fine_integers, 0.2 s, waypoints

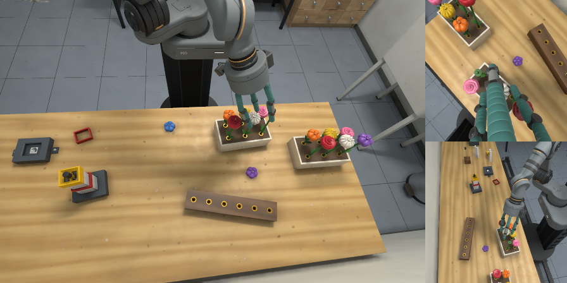R 458 188 200, 23 40 -89, 97 -5 23, 61. Base. Camera 764 -32 730, -40 12 -91, 10 99 9
45826,18826,19965,-20755,-20764,-6962,6067,0,0,0

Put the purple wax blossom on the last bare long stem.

45850,18823,19879,-20853,-20659,-6937,6071,0,-60,-2
